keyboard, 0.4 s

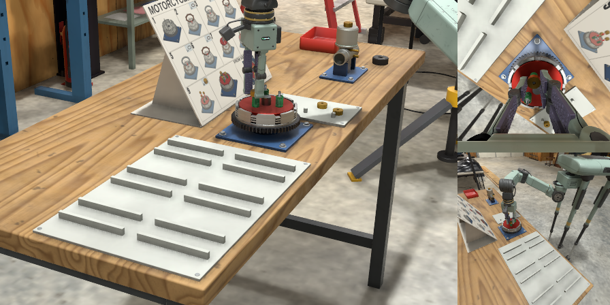R 71 521 1554, 0 100 0, -33 0 94, 23. Base. Camera 626, 1 40 92, 100 -2 0

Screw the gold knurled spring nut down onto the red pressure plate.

> e47 x23
